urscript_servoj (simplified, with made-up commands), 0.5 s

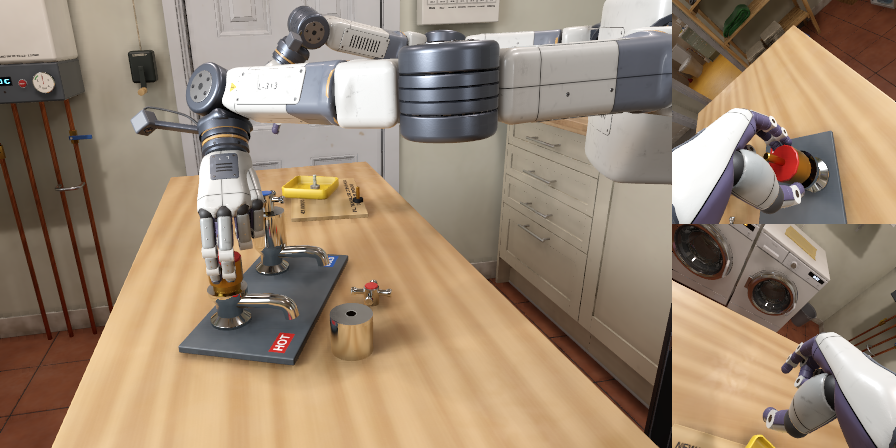R joints 87 16 -72 57 61 -68 29, 760 -75 182, 2 3 -100, 98 21 3, 30, tips 15 15 124, 15 78 125, 6 44 74, -10 40 66, -21 39 60. L joints 89 35 -93 59 65 -114 133, 633 391 96, 0 0 -100, 39 -92 0, 45, tips 15 -16 124, 24 -77 125, 7 -77 126, -10 -40 66, -21 -39 59. Torso joints 692. Base. Camera 340 941 368, 24 -91 -35, -97 -24 -4
right: servoj([1.5266, 0.2780, -1.2485, 0.9962, 1.0690, -1.1935, 0.5025])
right: rq_move(174)
right: set_thumb([0.015, 0.015, 0.124])
right: set_index([0.015, 0.078, 0.125])
right: set_middle([0.006, 0.044, 0.074])
right: set_ring([-0.010, 0.040, 0.066])
right: set_little([-0.021, 0.039, 0.060])
left: servoj([1.5578, 0.6095, -1.6165, 1.0357, 1.1304, -1.9825, 2.3171])
left: rq_move(135)
left: set_thumb([0.015, -0.016, 0.124])
left: set_index([0.024, -0.077, 0.125])
left: set_middle([0.007, -0.077, 0.126])
left: set_ring([-0.010, -0.040, 0.066])
left: set_little([-0.021, -0.039, 0.059])
set_torso([0.692])
set_base([0.000, 0.000, 0.0000])

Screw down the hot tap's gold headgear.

right: servoj([1.5251, 0.2785, -1.2490, 0.9977, 1.0681, -1.1921, 0.5039])
right: set_thumb([0.015, 0.016, 0.124])
right: set_index([0.016, 0.078, 0.125])
right: set_little([-0.021, 0.039, 0.059])
left: servoj([1.5636, 0.6112, -1.6303, 1.0403, 1.1415, -1.9763, 2.3171])
left: rq_move(164)
left: set_thumb([0.015, -0.021, 0.124])
left: set_index([0.024, -0.072, 0.125])
left: set_middle([0.007, -0.071, 0.126])
left: set_ring([-0.010, -0.041, 0.065])
left: set_little([-0.022, -0.039, 0.059])
set_base([0.000, 0.000, 0.0003])
